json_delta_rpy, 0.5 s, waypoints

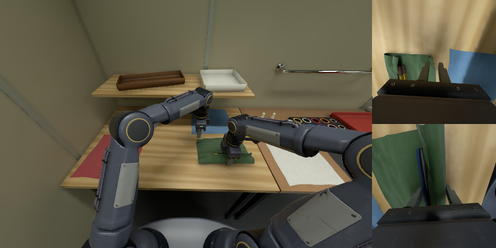R 397 -202 15, 0 0 -100, -100 0 0, 58. L 520 -70 60, 0 0 -100, 100 0 0, 22. Base. Head 0 42. Camera 56 -1 549, 74 0 -67, 0 -100 0

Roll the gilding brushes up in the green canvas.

{"right": {"position": {"x": -0.4, "y": -0.1, "z": 0.4}, "rotation": {"roll": 0.1, "pitch": 0.1, "yaw": 0.0}, "grip": 0.66}, "head": {"pan": 0.0, "tilt": 0.1}}
